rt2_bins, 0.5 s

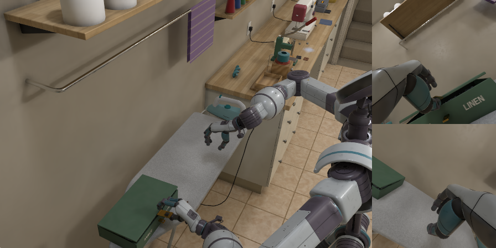R 619 -75 1080, 18 0 -98, 98 3 18, 40, tips 21 28 153, 30 88 155, 6 88 155. L 650 341 995, 87 1 -50, -50 -1 -87, 35, tips 21 -30 153, 30 -86 154, 6 -86 154. Base. Camera 93 1224 2210, 38 -72 -59, -88 -48 2

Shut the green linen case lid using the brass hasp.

0 128 128 128 128 128 128 169 128 128 128 128 128 128 128 128 128 126 128 118 128 127 130 184 128 127 128 128 128 128 128 128 128 128 128 128
